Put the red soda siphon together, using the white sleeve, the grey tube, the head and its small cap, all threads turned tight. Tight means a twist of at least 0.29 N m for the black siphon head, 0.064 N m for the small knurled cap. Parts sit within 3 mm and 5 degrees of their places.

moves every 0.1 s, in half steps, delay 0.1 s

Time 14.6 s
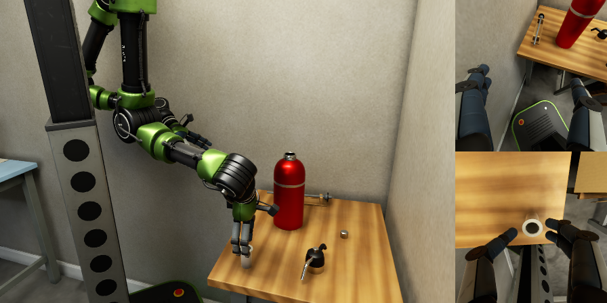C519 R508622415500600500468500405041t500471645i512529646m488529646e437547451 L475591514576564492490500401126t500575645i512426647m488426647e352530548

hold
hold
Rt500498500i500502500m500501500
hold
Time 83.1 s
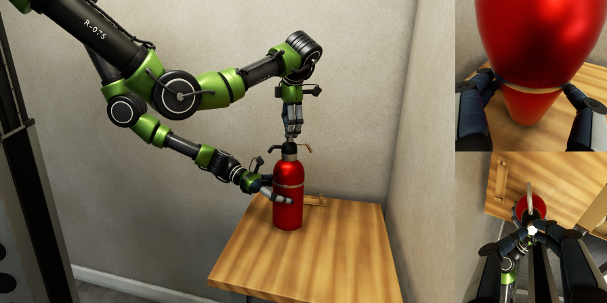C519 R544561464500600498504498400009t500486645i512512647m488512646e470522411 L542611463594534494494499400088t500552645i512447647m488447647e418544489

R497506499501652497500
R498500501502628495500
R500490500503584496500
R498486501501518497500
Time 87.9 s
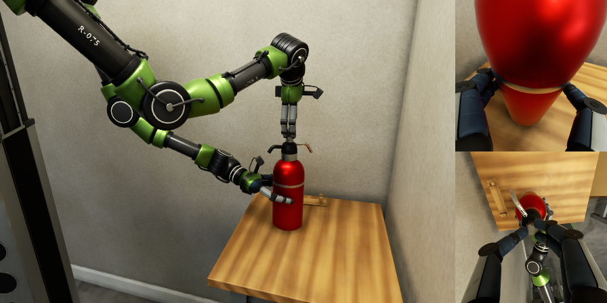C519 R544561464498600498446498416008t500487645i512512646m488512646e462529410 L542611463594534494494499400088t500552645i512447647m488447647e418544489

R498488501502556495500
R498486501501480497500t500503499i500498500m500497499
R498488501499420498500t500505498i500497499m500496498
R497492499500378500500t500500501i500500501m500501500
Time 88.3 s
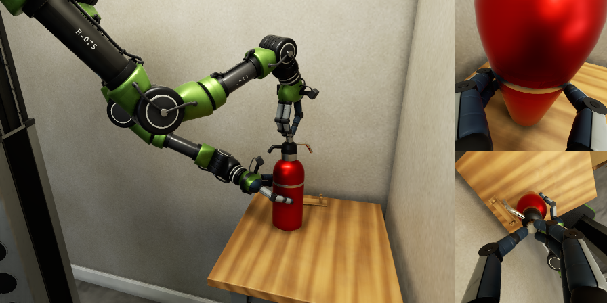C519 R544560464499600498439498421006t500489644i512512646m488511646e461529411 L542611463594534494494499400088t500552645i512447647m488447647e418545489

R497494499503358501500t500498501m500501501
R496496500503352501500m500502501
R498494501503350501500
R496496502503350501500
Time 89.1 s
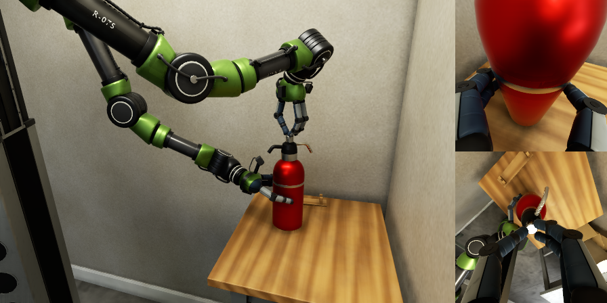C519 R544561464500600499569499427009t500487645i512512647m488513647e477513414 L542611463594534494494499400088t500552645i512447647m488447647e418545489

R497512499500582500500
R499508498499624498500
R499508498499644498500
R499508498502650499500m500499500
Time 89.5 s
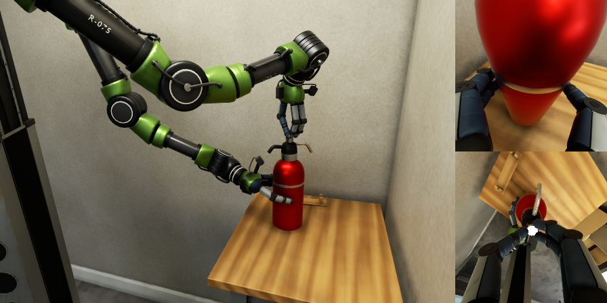C519 R544561464500600498534498406009t500487645i512512647m488513646e474518412 L542611463594534494494499400088t500552645i512447647m488447647e418544489

R499508498504652498500i500499499
R497508499503652496500
R498504501503644496500
R498496501503606496500t500500501
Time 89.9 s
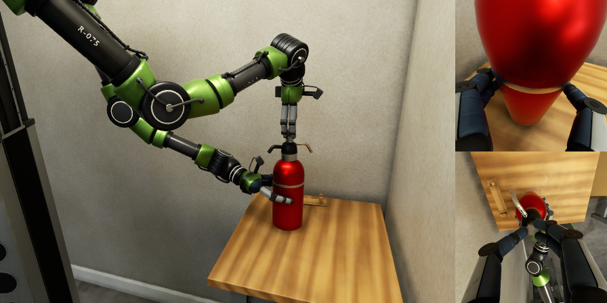C519 R544561463499600498446498416009t500487645i512512646m488513646e462529410 L542611463594534494494499400088t500552645i512447647m488447647e418544489

R498486501501556497500m500499501
R498486501501482497500
R496488502499420498500
R498492501500378500500
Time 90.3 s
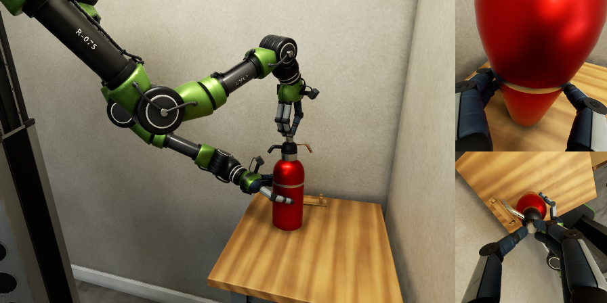C519 R544560464499600499439498421008t500486646i512512646m488512647e461529410 L542611463594534494494499400088t500552645i512447647m488447647e418545489

R497494499501358502500t500500499m500500499
R498496501503352501500
R497496499503350501500i500500501
R496496502504350503500
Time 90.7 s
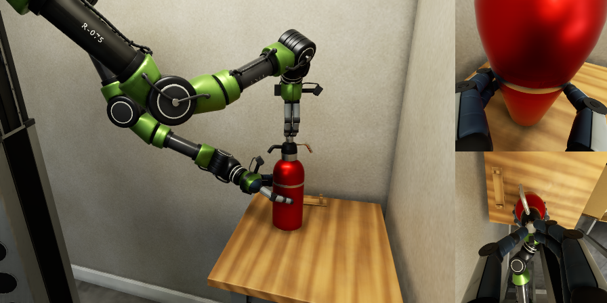C519 R544560464500600497503497400008t500487645i512512646m488512646e467525410 L542611463594534494494499400088t500552645i512447647m488447647e418545489

R496498500504358503500
R496506500504396503500
R496516500504448503500
R497516499500522500500
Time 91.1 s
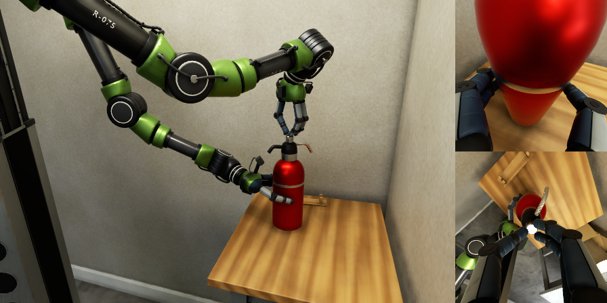C519 R544561464500600499569499428009t500486645i512512647m488512646e477513414 L542611463594534494494499400088t500552645i512447647m488447647e418545489

R497512499500584500500
R499508498499626498500
R499508498500644500500
R500506500502650499500t500501501
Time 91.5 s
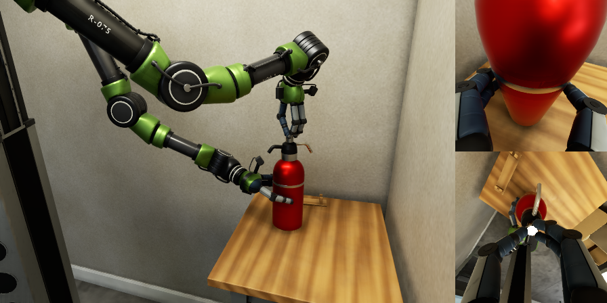C519 R544561464500600498524498403009t500486645i512512647m488512646e471521411 L542611463594534494494499400088t500552645i512447647m488447647e418544489

R500506500502652499500i500501499m500499501
R498506501503652496500
R498506501503644496500
R498496501502606495500
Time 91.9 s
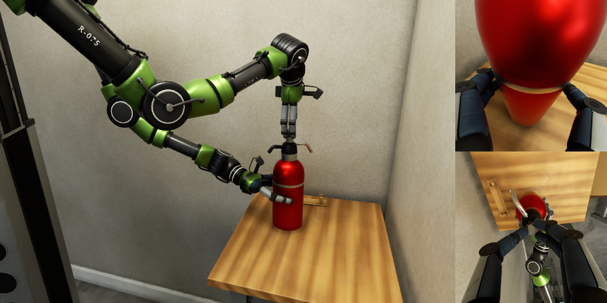C519 R544561464499600498446498416009t500487646i512513646m488513647e462529410 L542611463594534494494499400088t500552645i512447647m488447647e418544489

R498488501501554497500
R498486501501482497500
R497488499500420500500
R497492499500378500500i500499501
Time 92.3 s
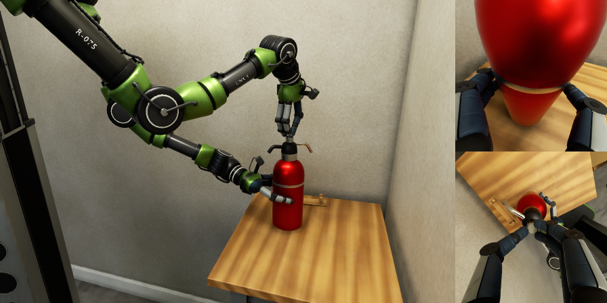C519 R544560464499600499434499425008t500487646i512513646m488512647e460530411 L542611463594534494494499400088t500552645i512447647m488447647e418545489

R497494499502358499500
R496496502503352501500m500500499
R496496502503350501500t500499500
R496496502504350503500
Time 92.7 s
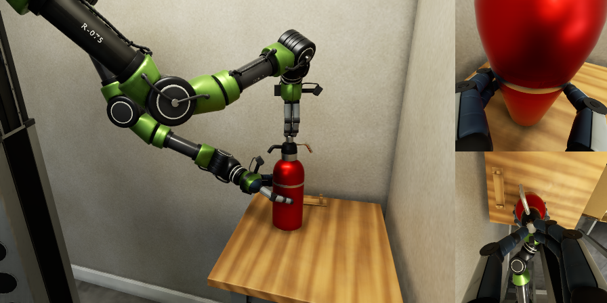C519 R544560464500600498503498400007t500487646i512512647m488511647e467525410 L542611463594534494494499400088t500552645i512447647m488447647e418545489

R496496500504358503500m500501500
R496496500504396503500
hold
R496496500501476502500
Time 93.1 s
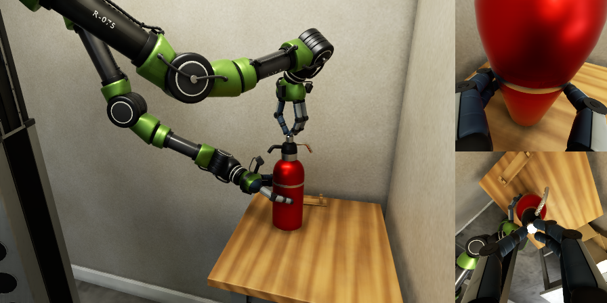C519 R544560464500600499567499426008t500486646i512512647m488512646e477514414 L542611463594534494494499400088t500552645i512447647m488447647e418545489

hold
hold
hold
R498510496
R498520496500508500500
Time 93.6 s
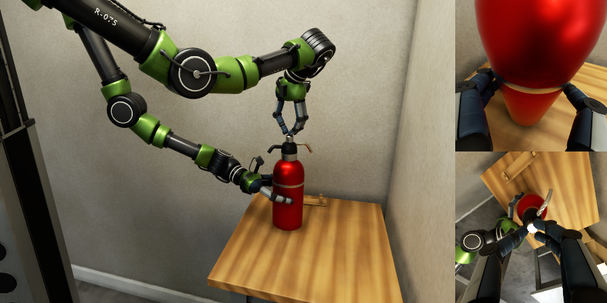C519 R543560464500600499572500430009t500486646i512512647m488512646e478512415 L542611463594534494494499400088t500552645i512447647m488447647e418545489

R500520496499546498500
R499514498499590498500
R499508498499626498500
R499508498500644500500t500501500i500501500
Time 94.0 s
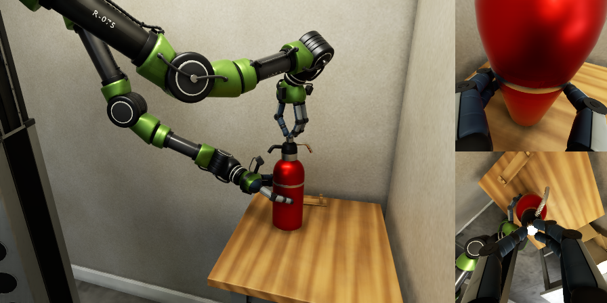C519 R544561464500600499558499418009t500486646i512512647m488512646e476515413 L542611463594534494494499400088t500552645i512447647m488447647e418544489

R499508498502650499500m500500501
R499508498502650499500
R499508498501650497500i500501500
R500506500501644497500
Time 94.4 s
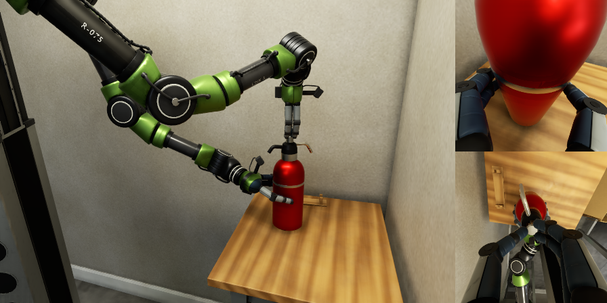C519 R544561464499600498483498401009t500486646i512512647m488512646e466526410 L542611463594534494494499400088t500552645i512447647m488447647e418544489

R500496500502606495500
R498488501502554495500
R498486501501480497500t500501499
R496490500500418500500t500501499
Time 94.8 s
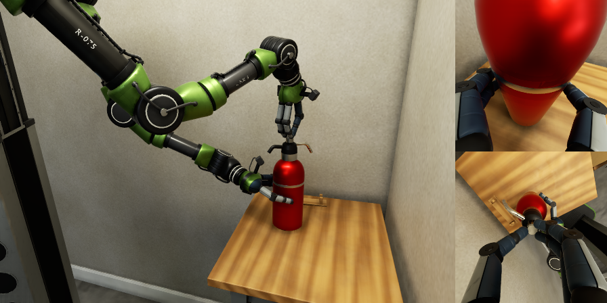C519 R544561464499600499428499430009t500487646i512513647m488513647e460530411 L542611463594534494494499400088t500552645i512447647m488447647e418544489

R496492500500378500500
R496496500500358500500
R496496500503352501500t500499501
R497496499503350501500
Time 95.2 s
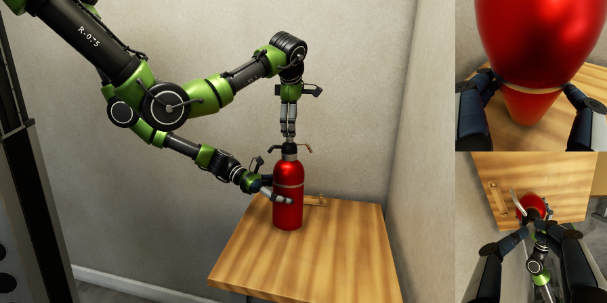C519 R544560464500600498472498404008t500488645i512513647m488512647e464527410 L542611463594534494494499400088t500552645i512447647m488447647e418545489

R497496499504350503500
R496496500502358504500
R496506500502396504500
R496514500501448502500
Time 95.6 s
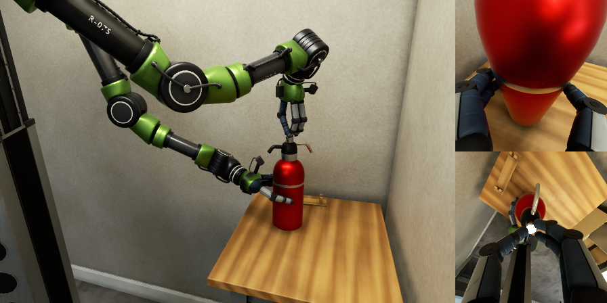C519 R544560463501600498551498414009t500487646i512513647m488512647e475517413 L542611463594534494494499400088t500552645i512447647m488447647e418545489

R497516499500522500500
R497512499500582500500
R499510498500624500500
R499508498502644499500
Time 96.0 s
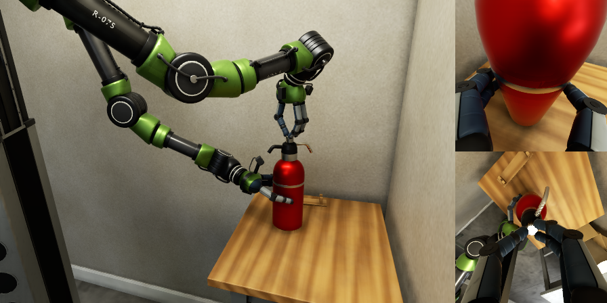C519 R544561464500600499551499414009t500487646i512513647m488512647e474518412 L542611463594534494494499400088t500552645i512447647m488447647e418544489

R499508498502650499500m500500499
R499508498501652497500
R499508498501652497500
R500506500501646497500i500499500m500499500
